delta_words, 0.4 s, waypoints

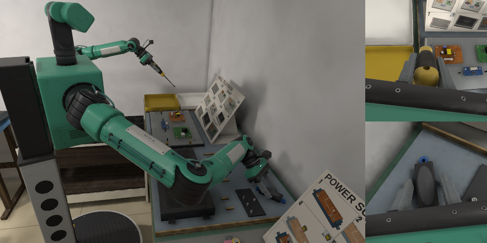R 360 650 712, 55 70 -45, -64 1 -77, 46. L -144 383 1492, 71 70 -1, -2 1 -100, 33. Base. Camera 684, 1 45 89, 100 -3 0

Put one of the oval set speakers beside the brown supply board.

R left 1 down 3 close 40 L right 0 tipaway 0 close 33 B500500500
